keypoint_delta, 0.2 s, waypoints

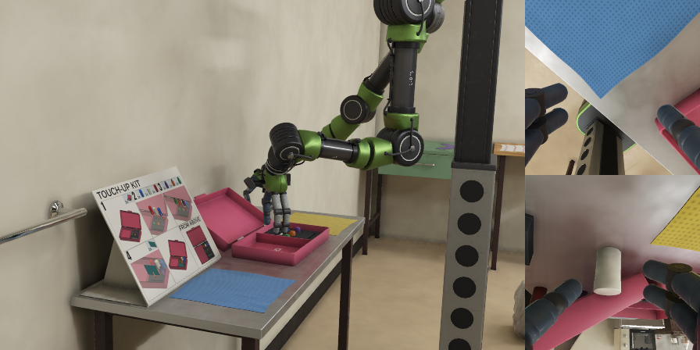R 0 502 2233, -12 75 -66, 99 9 -7, 51, tips 0 -35 145, 12 34 147, -12 34 147. L 38 411 1622, 0 100 0, -34 0 94, 76, tips 0 47 146, 12 -46 147, -12 -46 147. Base. Camera 1418, 0 17 99, 100 -2 0

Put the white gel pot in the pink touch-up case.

R496502498493499501502500498t500500499i500500501m500500501 L501500500498499504501500496t500500500i500500500m500500500
